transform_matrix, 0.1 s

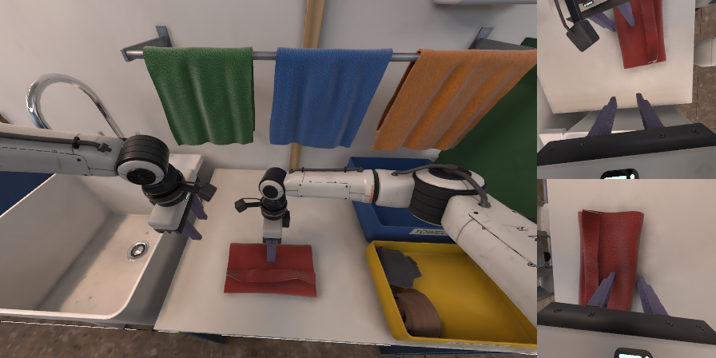R 396 -10 799, -17 2 -99, 98 -5 -17, 51. L 402 187 926, 14 -1 -99, -99 5 -14, 46. Base. Head 0 45. Camera 151 0 1358, 71 0 -71, 0 -100 0
right matrix: 0.055 0.984 -0.171 0.396 0.998 -0.053 0.015 -0.010 0.006 -0.172 -0.985 0.799; gripper: 0.051
left matrix: -0.056 -0.989 0.139 0.402 -0.998 0.055 -0.011 0.187 0.004 -0.140 -0.990 0.926; gripper: 0.046
base: 0.000 0.000 0.000
head: 0.000 0.787

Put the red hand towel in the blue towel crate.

right matrix: 0.054 0.983 -0.173 0.394 0.998 -0.053 0.015 -0.010 0.006 -0.174 -0.985 0.799; gripper: 0.047
head: 0.002 0.787
